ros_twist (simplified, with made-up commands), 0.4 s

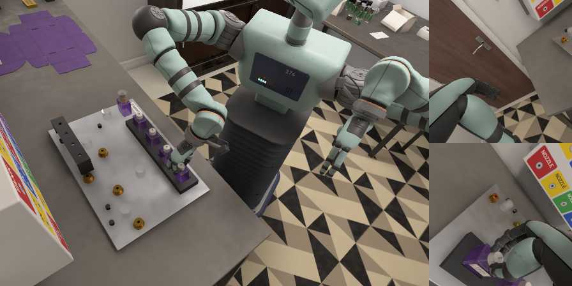R 506 -113 91, -17 -3 -99, 87 -47 -14, 14, tips 8 26 104, 21 50 105, 5 55 105. L 414 229 310, 0 0 -100, -100 0 0, 81, tips 13 10 103, 18 -89 104, 3 -90 105. Base. Camera 905 119 784, -60 -22 -77, -49 86 14

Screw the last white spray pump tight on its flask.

right_twist: {linear: {x: 0.001, y: 0.001, z: 0.004}, angular: {x: 0.00, y: -0.01, z: 0.03}}
right_gripper: {position: 0.022}
right_thumb: {thumb_x: -0.002, thumb_y: -0.021, thumb_z: 0.002}
right_index: {index_x: 0.001, index_y: 0.017, index_z: 0.002}
right_middle: {middle_x: 0.000, middle_y: 0.016, middle_z: 0.002}
left_twist: {linear: {x: 0.000, y: 0.000, z: 0.000}, angular: {x: 0.00, y: 0.00, z: 0.00}}
left_gripper: {position: 0.081}
left_thumb: {thumb_x: 0.000, thumb_y: 0.000, thumb_z: 0.000}
left_index: {index_x: 0.000, index_y: 0.000, index_z: 0.000}
left_middle: {middle_x: 0.000, middle_y: 0.000, middle_z: 0.000}
cmd_vel: {linear: {x: 0.000, y: 0.000}, angular: {z: 0.000}}
